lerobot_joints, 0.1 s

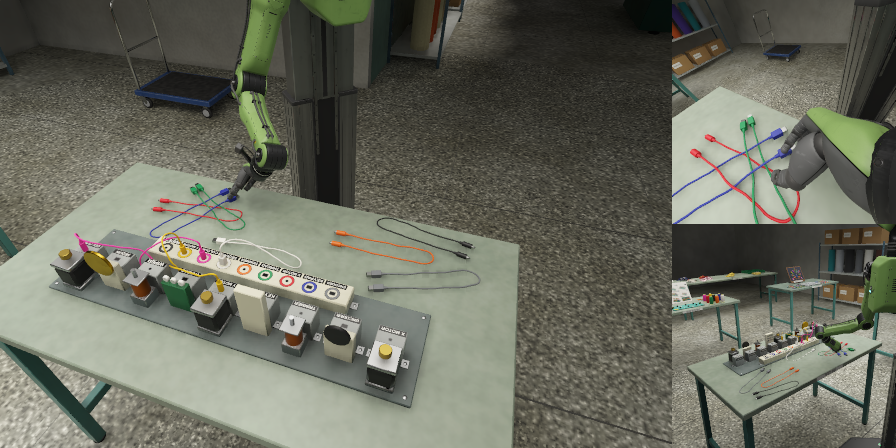R joints -5 23 83 -114 -146, 228 -435 56, -6 -68 -73, -90 35 -25, 17, tips 15 24 124, 15 69 126, 6 43 75, -10 40 66. Torso joints 870. Base. Camera 1268 -563 796, -69 31 -66, 42 91 -1
{"j1.pos": -5.3, "j2.pos": 23.2, "j3.pos": 82.8, "j4.pos": -114.4, "j5.pos": -145.5, "grip.pos": 17, "thumb_x.pos": 14.9, "thumb_y.pos": 24.4, "thumb_z.pos": 124.3, "index_x.pos": 15.5, "index_y.pos": 68.8, "index_z.pos": 125.5, "middle_x.pos": 6.1, "middle_y.pos": 43.3, "middle_z.pos": 74.6, "ring_x.pos": -9.8, "ring_y.pos": 40.1, "ring_z.pos": 65.8, "t1.pos": 870.0, "forward.pos": 0.0, "left.pos": 0.0, "turn_left.pos": 0.0}

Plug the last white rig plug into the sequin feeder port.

{"j1.pos": -5.1, "j2.pos": 23.2, "j3.pos": 82.5, "j4.pos": -114.4, "j5.pos": -145.6, "grip.pos": 17, "thumb_x.pos": 15.1, "thumb_y.pos": 24.7, "thumb_z.pos": 124.6, "index_x.pos": 15.6, "index_y.pos": 68.7, "index_z.pos": 125.6, "middle_x.pos": 6.0, "middle_y.pos": 43.2, "middle_z.pos": 74.6, "ring_x.pos": -9.8, "ring_y.pos": 40.2, "ring_z.pos": 66.4, "t1.pos": 870.0, "forward.pos": 51.7, "left.pos": -0.7, "turn_left.pos": -1.5}
